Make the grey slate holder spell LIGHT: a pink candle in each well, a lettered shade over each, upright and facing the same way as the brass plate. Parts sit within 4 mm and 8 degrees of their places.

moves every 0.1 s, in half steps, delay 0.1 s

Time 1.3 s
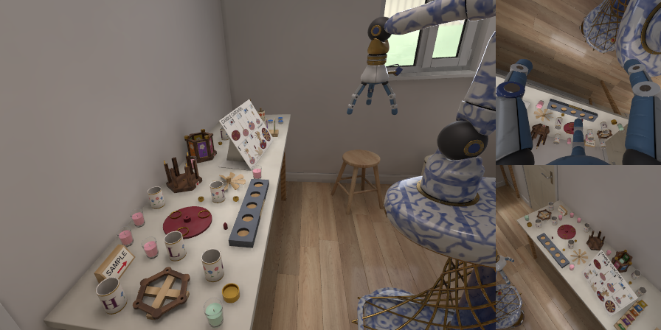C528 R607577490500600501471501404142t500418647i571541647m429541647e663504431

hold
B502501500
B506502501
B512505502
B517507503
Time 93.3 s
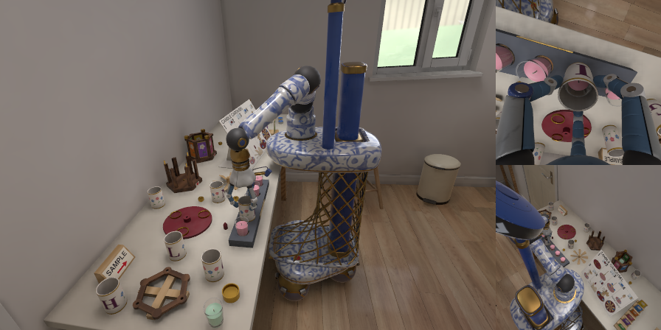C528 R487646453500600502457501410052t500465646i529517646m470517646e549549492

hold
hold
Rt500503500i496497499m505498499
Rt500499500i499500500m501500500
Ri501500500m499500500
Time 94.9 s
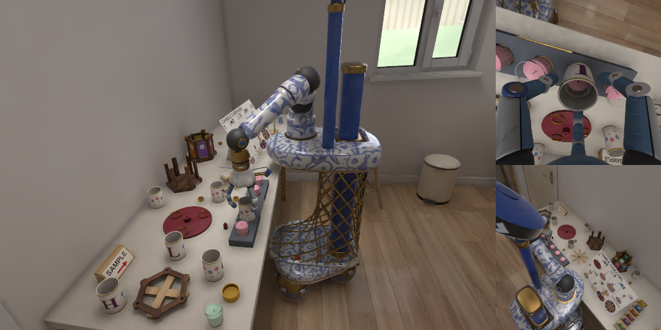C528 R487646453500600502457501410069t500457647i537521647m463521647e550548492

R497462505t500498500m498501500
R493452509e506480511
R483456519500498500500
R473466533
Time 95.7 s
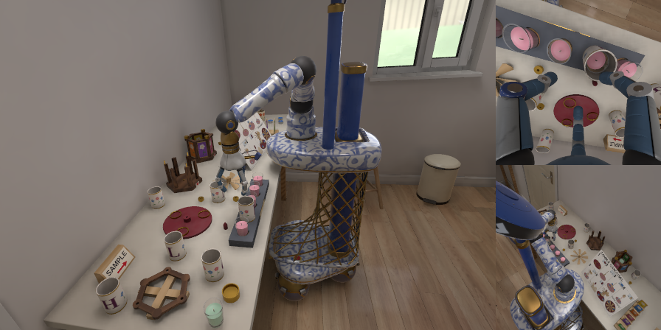C528 R476634467500600501458501409073t500455646i539522647m461522647e543540498

R434504578500498500500e456496513
R434504578e452498516
R434504578e450498518
R435502576498500500500e449500521
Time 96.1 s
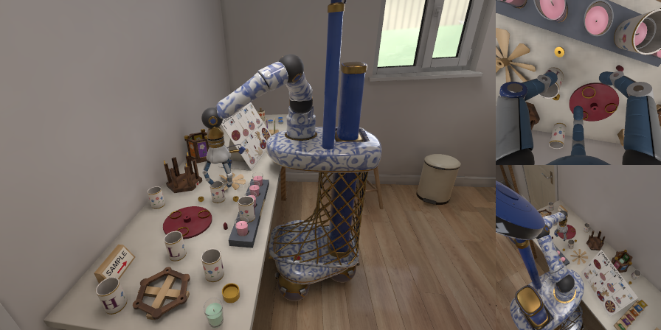C528 R461635484500600501459501409073t500455646i539522647m461522647e532539502

R437502573498498500500e449504521
R442502568
R451502559
R460502549
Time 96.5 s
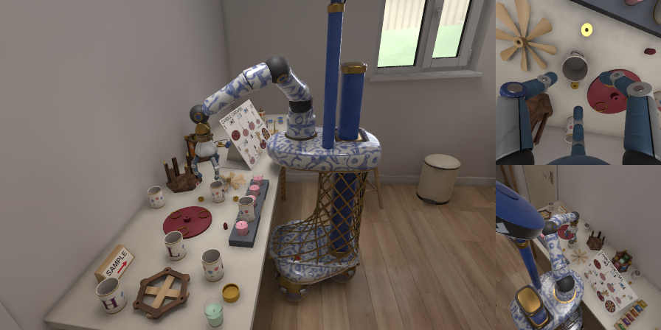C528 R448635500501600500459500409073t500455646i539522647m461522647e521540506

R468502538
R476502528498500502500
R485500519
R490500512
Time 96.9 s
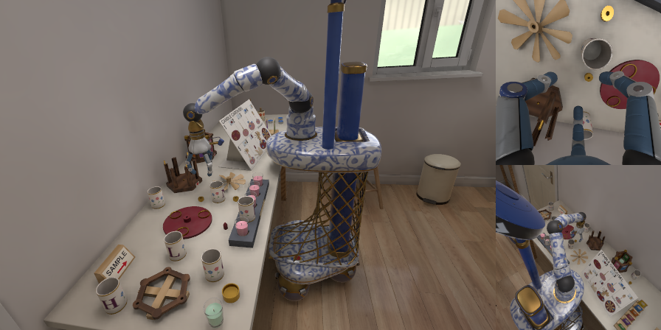C528 R442636508500600500459500409073t500455646i539522647m461522647e516540509

R495500507
hold
hold
hold
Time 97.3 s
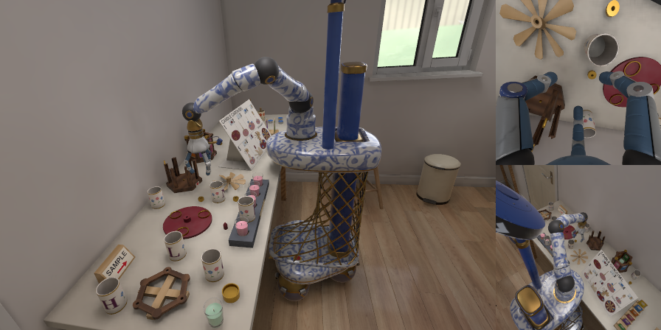C528 R441636509500600500459500409073t500455646i539522647m461522647e516540510

B500502500
B498506500
B496512500
B493519500
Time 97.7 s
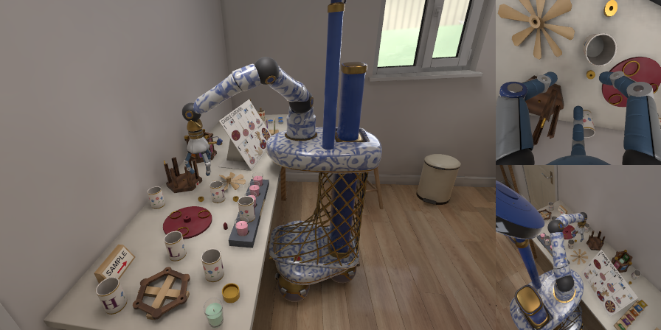C528 R441636506500600500459499409073t500455646i539522647m461522647e516540507

B492525500
B491529500
B489533500
B488535500
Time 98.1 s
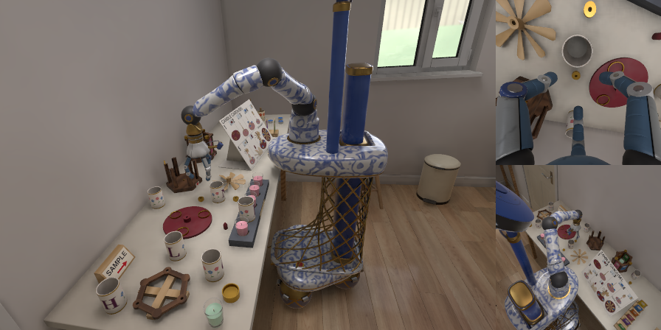C528 R443636493500600500459500409073t500455646i539522647m461522647e518540494

B488537500
B488537500
B488536500
B489534500
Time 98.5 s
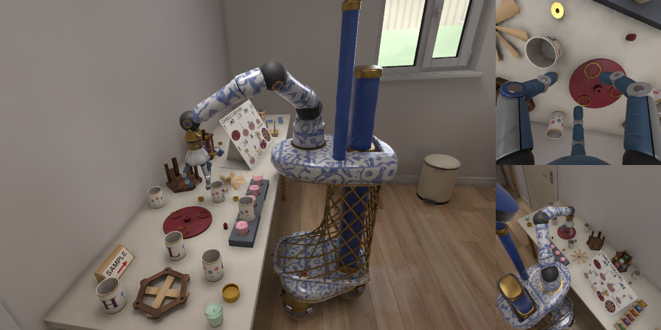C528 R445636476500600500459500409073t500455646i539522647m461522647e520540477

B490530500
B491526500
B493521500
B495515500
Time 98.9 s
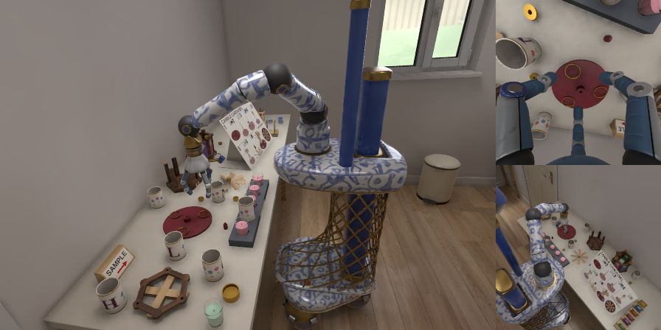C528 R447636464500600500459500409073t500455646i539522647m461522647e522540464

B497508500
B499505500
B502509500
B505518500
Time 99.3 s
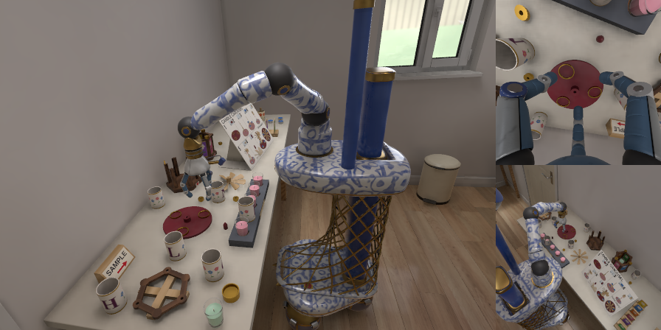C528 R447635460500600499459499409073t500455646i539522647m461522647e522540461

B508529500
B510538500
B511544500
B511547500
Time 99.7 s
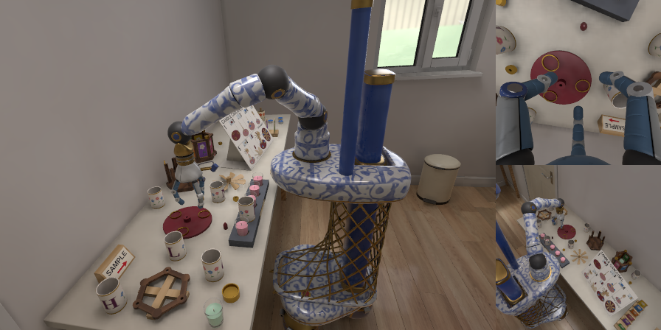C528 R440636445500600500459500409073t500455646i539522647m461522647e515540446

B512548500
B512546500
B511541500
B509535500
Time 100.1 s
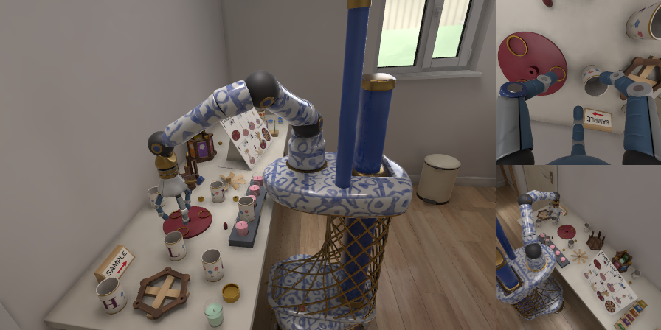C528 R431636426500600500459500409073t500455646i539522647m461522647e506540427

B506526500
B504516500
hold
hold
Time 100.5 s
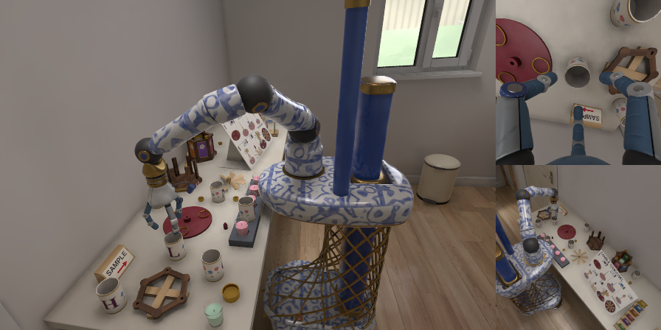C528 R428636419500600500459500409073t500455646i539522647m461522647e503541420

hold
hold
hold
hold
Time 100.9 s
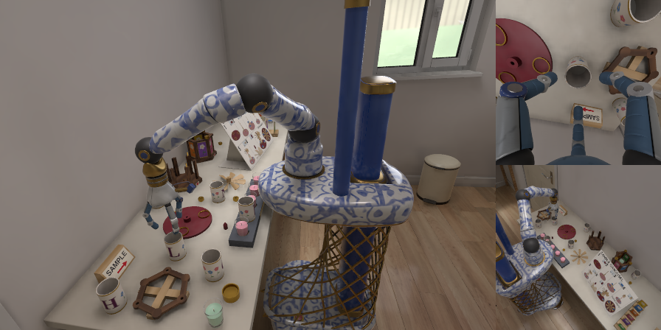C528 R428636419500600500459500409073t500455646i539522647m461522647e503540420

R502508502
R502518502
R500526502
R500528502
